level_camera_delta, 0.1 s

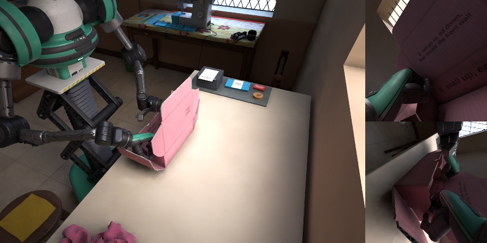R -100 663 545, 55 77 -32, 51 0 86, 0, tips 18 37 106, 19 51 107, 6 46 62, -10 43 56, -22 42 51. L 29 640 728, 73 65 -19, -63 76 18, 0, tips 35 -65 102, 21 -42 63, 5 -40 64, -10 -38 59, -22 -37 55. Base. Camera 697, 0 66 75, 100 0 0

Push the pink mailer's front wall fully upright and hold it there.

R500509500500500501501t503517490i504483487m500500501r500500500l501499501 L505519501499498498500t500500500i500500500m500500501r500500500l499500501 B500500500
